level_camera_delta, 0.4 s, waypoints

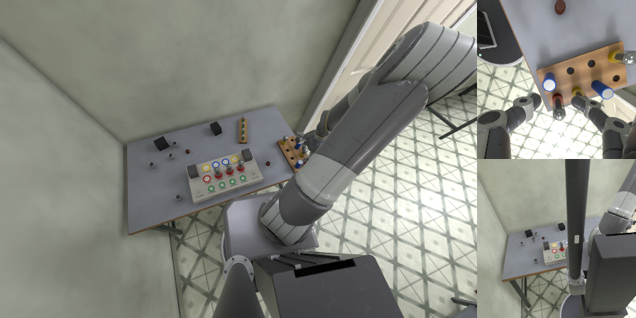R 376 768 461, -1 100 5, 4 -5 100, 48, tips 0 -37 176, 30 124 157, 0 35 178, -30 124 157. Camera 1728, 0 87 48, 100 0 0

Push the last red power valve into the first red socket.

R561518509500517499501t500500499i500500500m500500501r500499500
